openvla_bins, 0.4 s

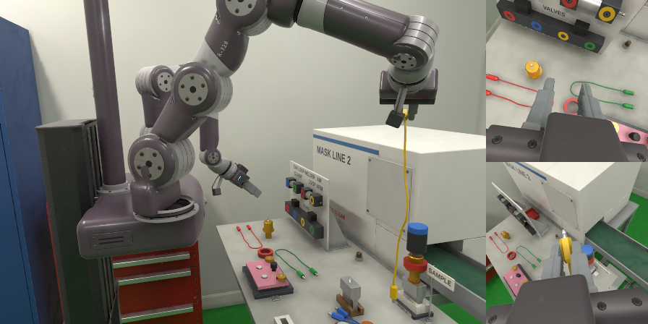R 344 -106 734, 36 36 86, 91 7 -41, 14. L 43 109 1282, 70 58 42, 41 16 -90, 34. Base. Camera 594, -3 -98 -19

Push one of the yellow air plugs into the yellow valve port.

128 128 128 128 128 128 0 128 128 128 128 128 128 92 128 128 128
